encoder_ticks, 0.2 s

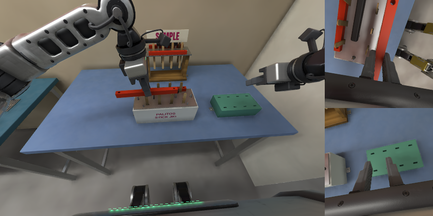R joints 102 95 -93 133 -110 66 42, 416 -360 207, 65 0 -76, 0 -100 0, 28. L joints 86 24 -70 103 -88 99 -8, 401 25 203, 0 -17 -99, -100 -5 1, 15. Torso joints 377. Base. Head -4 50. Camera 117 -5 446, 64 -4 -76, -7 -100 0
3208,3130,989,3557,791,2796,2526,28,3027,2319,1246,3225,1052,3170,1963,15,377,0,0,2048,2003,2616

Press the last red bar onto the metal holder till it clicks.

3213,3129,994,3556,798,2803,2523,28,3044,2229,1218,3151,1035,3146,1956,0,373,0,0,2048,2003,2616
